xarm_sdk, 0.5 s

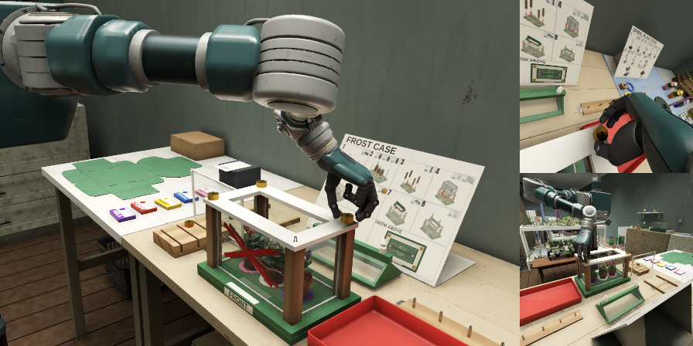R 536 -307 217, 1 0 -100, 71 -71 0, 28, tips 15 25 124, 24 69 125, 6 68 125, -10 43 56, -22 42 51. Base. Camera -129 -849 565, 60 74 -30, 78 -63 1
arm.set_servo_cartesian([535.8, -306.8, 217.1, 179.9, -0.4, 45.0])
arm.set_gripper_position(249)
arm.move_thumb(15.0, 25.4, 124.2)
arm.move_index(23.9, 68.6, 125.3)
arm.move_middle(6.4, 68.4, 125.2)
arm.move_ring(-9.9, 43.2, 55.7)
arm.move_little(-21.8, 41.9, 50.9)
base.move(0.0, 0.0, 0.0)

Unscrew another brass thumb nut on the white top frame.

arm.set_servo_cartesian([535.0, -305.7, 216.4, 180.3, 0.1, -20.4])
arm.set_gripper_position(269)
arm.move_thumb(15.1, 24.8, 124.2)
arm.move_index(23.9, 69.6, 125.3)
arm.move_middle(6.4, 69.1, 125.2)
arm.move_ring(-9.8, 40.1, 64.5)
arm.move_little(-21.0, 39.8, 58.2)
